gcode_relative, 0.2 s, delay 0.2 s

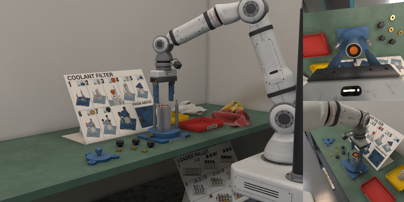R 501 184 161, -1 0 -100, 0 100 0, 73. Camera -603 1277 401, 72 -67 -16, -68 -73 -1

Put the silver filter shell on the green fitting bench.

G91 G1 X-0.2 Y-0.7 Z-11.1 A0.0 B0.0 C0.0 S70.2
